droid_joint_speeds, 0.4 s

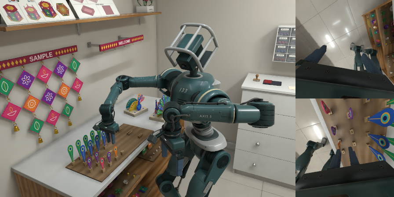R joints 89 30 -101 90 -89 82 21, 484 -134 895, -5 -4 -100, 62 -79 0, 24. L joints -7 109 17 111 111 -92 25, 362 408 1081, 0 0 -100, 0 -100 0, 110. Torso joints 394. Base. Camera 688 1059 1632, -32 -87 -37, -93 36 -3

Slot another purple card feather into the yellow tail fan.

[-0.08, -0.48, 0.03, -0.59, 0.05, 0.05, -0.16, 0.78, 0.00, 0.00, 0.00, 0.00, 0.00, 0.00, 0.00, 0.00, 0.000, 0.000, 0.000, 0.000]
